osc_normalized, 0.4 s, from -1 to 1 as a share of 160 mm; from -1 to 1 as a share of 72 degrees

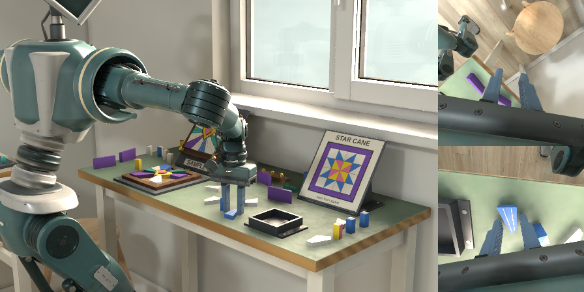R 285 -381 19, -1 0 -100, -32 95 0, 29. L 290 398 155, 0 -1 -100, 80 60 -1, 28. Base. Camera -763 -1481 572, 65 72 -25, 74 -68 -2

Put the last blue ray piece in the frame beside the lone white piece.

[0.000, 0.000, 0.000, 0.000, 0.000, 0.000, 0.68, 0.000, 0.000, 0.000, 0.000, 0.000, 0.000, 0.50, 0.000, 0.000, 0.000]
